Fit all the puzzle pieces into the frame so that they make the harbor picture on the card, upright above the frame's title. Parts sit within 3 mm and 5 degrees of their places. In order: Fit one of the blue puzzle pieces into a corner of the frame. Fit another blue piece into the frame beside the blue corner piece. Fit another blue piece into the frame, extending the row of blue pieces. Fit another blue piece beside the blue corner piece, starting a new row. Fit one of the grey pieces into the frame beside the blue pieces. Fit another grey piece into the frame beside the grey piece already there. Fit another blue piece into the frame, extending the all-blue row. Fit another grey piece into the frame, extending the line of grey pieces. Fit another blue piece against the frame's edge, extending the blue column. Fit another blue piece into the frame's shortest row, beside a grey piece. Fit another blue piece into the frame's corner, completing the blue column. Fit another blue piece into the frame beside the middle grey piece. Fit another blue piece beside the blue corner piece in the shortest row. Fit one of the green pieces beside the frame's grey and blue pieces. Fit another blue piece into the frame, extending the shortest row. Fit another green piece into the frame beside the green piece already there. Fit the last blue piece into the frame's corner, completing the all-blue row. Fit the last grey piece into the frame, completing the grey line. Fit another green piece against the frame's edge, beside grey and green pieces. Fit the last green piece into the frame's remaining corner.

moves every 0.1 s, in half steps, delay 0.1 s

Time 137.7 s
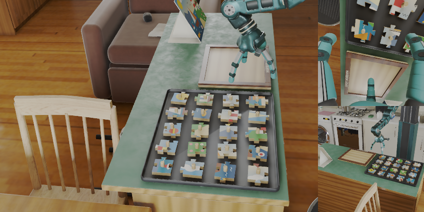C535 R563688568500600500411500545148t500416653i573542653m427542653e604605552

hold
R500498508503508501500t500506500i495497500m505497500
R501496523506520500500t500512500i490494500m510494500
R505494551513544500500t500511500i490494500m510494500
R509486581520570502500t500509500i491495500m509495500
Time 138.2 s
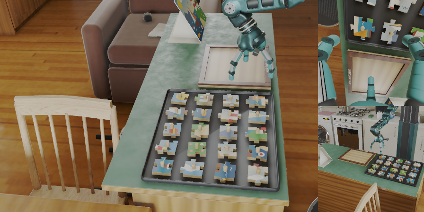C535 R563687571500600503416498555134t500425653i565538653m435538653e604605553

R518484599521590502500t500506500i491495500m509495500
R525480605521600502500t500505500i491495500m509495500
R526478603520604502500t500505500i491495500m509495500
R525478595516606505500t500507500i491495500m509495500
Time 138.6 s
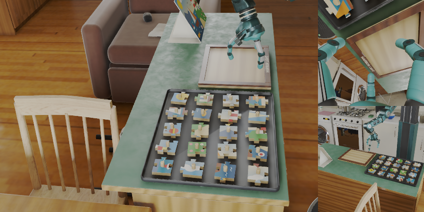C535 R567683593506598517468486594112t500433653i555531653m446531653e610606562

R524476589511608509500t500508500i491495500m509495500
R522476583506608513500t500508500i490494500m510494500
R517474581501610516500t500508500i490494500m510494500
R511470576496608520500t500508500i490494500m510494500
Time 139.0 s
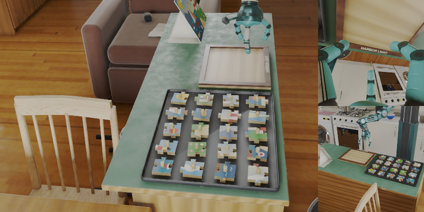C535 R572678611513598515546480587089t500442653i544525653m456525653e618608572

R505468570492600521500t500508500i490494500m511494500
R501470558488586523500t500509500i489494500m511494500
R498476540491562519500t500512500i489494500m511494500
R498486521495536512500t500512500i489493500m511493500
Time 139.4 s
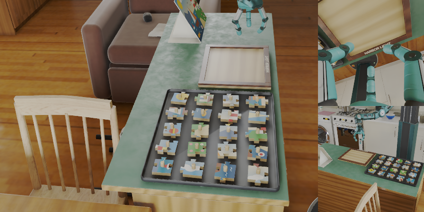C535 R573672625504600502593496538063t500453653i531518653m469518653e627609578

R499492509497516505500t500513500i489493500m511493500
Rt500513499i494497499m506497499
Rt500513499i494497499m506497499
Rt500513500
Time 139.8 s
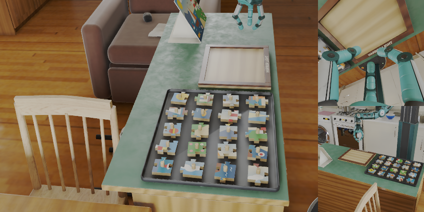C535 R573670627500600500596500527035t500470653i520512653m480512653e629610579

Rt500508497i486492494m514492494
Rt500501500i498499500m501499500
Rt500502500i499500500m501500500
Rt500513495i489494493m511493493 B503500506
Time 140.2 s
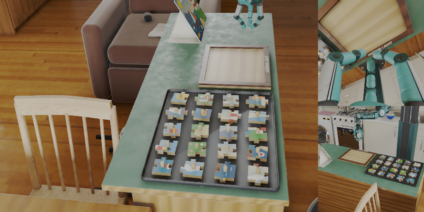C535 R573670627500600500596500527018t500478651i513508650m487508650e629610579

Rt500501501i503502502m497502502 B510500519
Rt500498502i505503503 B519501535
R492504500 B527501550
R489506499t500498501 B533502560
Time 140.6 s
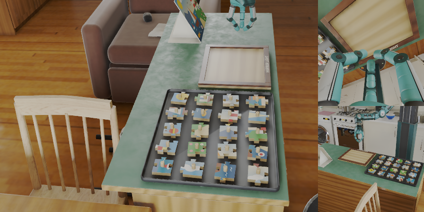C535 R561670621500600500594500534019t500481652i515509652m485509652e622610577

B537502568
B539503572
R500498498 B539503572
B537502567
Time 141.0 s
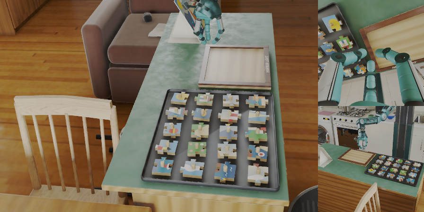C535 R526671598500600500585500553022t500480653i517510653m483510653e597610569

B533502558
B527501549
R504498500 B519501536
B511501520
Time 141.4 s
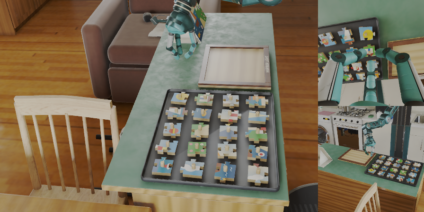C535 R502671576501600500575499566022t500480653i517510653m483510653e575610557

R508496503
R507496505
hold
hold
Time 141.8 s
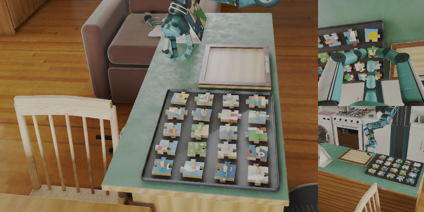C535 R500670573500600500574500567022t500480653i517510653m483510653e572610555

hold
hold
hold
hold
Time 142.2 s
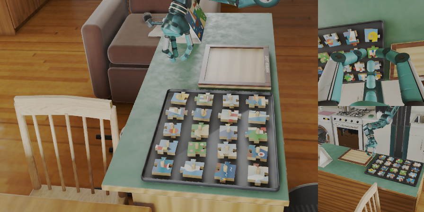C535 R500670573500600500574500567022t500480653i517510653m483510653e572610555

hold
R500502500 B500500500
R500512500e500512500
R498526500e500526500
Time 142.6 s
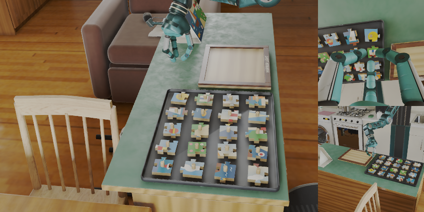C535 R500671573500600500574500567022t500480653i517510653m483510653e572610555

R500538500e500540500
R500548500e500544500
R500554500e500544500
R500552500e500542500
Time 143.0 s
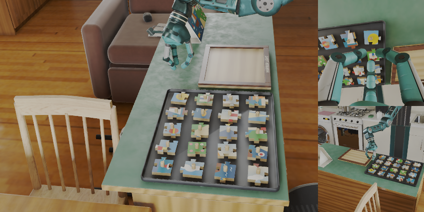C535 R500680573500600500574500567022t500480653i517510653m483510653e572617555

R500542500e500542500
R500538500e500542500
R500540500e500542500
R500542500e500542500
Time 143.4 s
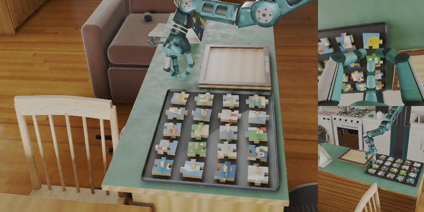C535 R500689573500600500574500567022t500480653i517510653m483510653e572626555

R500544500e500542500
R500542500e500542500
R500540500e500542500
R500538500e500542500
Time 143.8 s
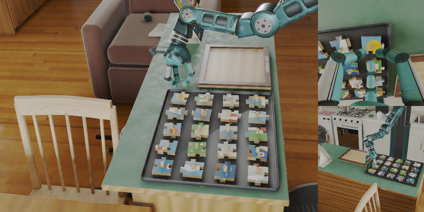C535 R500699573500600500574500567022t500480653i517510653m483510653e572635555

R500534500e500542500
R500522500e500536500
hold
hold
